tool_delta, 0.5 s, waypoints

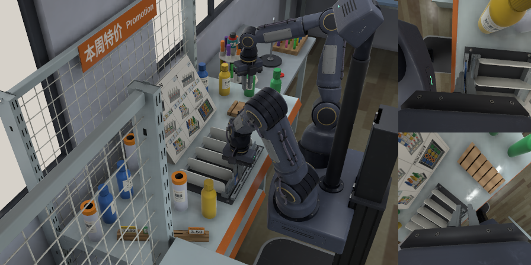R 177 1042 1564, 0 100 -1, 93 1 37, 14. L 120 1175 1181, 0 100 -1, -90 0 43, 3. Base. Camera 1278, -1 64 77, 100 2 0

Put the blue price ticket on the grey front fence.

R575550463500500484500 L487502548500499500497 B500500500
